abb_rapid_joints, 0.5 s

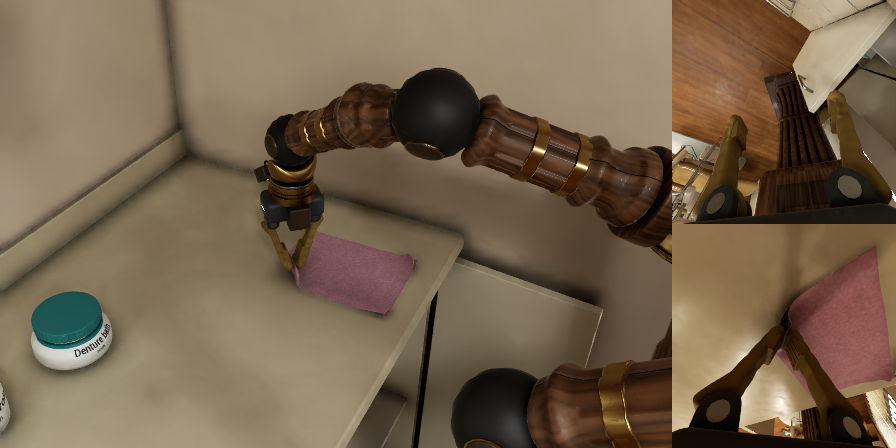R joints 116 18 -53 77 51 -57 15, 410 -607 930, 1 0 -100, -100 0 -1, 1. L joints 142 -8 37 94 -22 -52 49, 430 -4 1034, 0 0 -100, 0 -100 0, 100. Torso joints 406. Camera 649 262 1631, -27 -77 -58, -95 32 2
T_ROB_R: MoveAbsJ [116.0,18.0,-53.3,77.1,50.8,-57.2,15.2], vmax, fine, tool0;
T_ROB_R: g_MoveTo 1.4;
T_ROB_L: MoveAbsJ [142.2,-8.0,37.4,94.3,-22.0,-52.0,48.8], vmax, fine, tool0;
T_ROB_L: g_MoveTo 100.0;
Set_torso [405.6];

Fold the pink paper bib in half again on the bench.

T_ROB_R: MoveAbsJ [117.0,15.3,-56.1,83.5,54.6,-56.8,21.9], vmax, fine, tool0;
T_ROB_R: g_MoveTo 0.1;
T_ROB_L: MoveAbsJ [142.3,-8.0,37.5,94.3,-22.0,-52.1,48.7], vmax, fine, tool0;
Set_torso [404.6];
